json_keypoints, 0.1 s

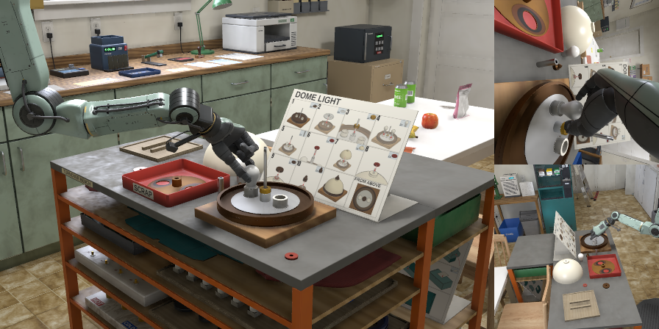R 627 -105 113, 52 -32 -79, 52 85 0, 36, tips 19 18 149, 20 95 150, 8 52 89, -13 48 79. Base. Camera 148 -1456 606, 32 90 -31, 94 -33 -1
{"arm": {"points": [564.6, -66.2, 207.2, 612.8, -129.2, 112.8, 642.2, -81.1, 112.6], "thumb": [19.4, 18.0, 148.7], "index": [19.5, 94.6, 150.0], "middle": [8.3, 52.4, 89.4], "ring": [-13.3, 48.4, 79.3]}, "base": [0.0, 0.0, 0.000]}

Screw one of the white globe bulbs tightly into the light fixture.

{"arm": {"points": [557.8, -85.1, 207.5, 619.9, -132.7, 112.6, 635.7, -80.7, 112.3], "thumb": [19.4, 19.9, 148.7], "index": [19.5, 91.9, 149.9], "middle": [8.3, 52.4, 89.5], "ring": [-13.3, 48.5, 79.4]}, "base": [0.1, 0.0, 0.000]}
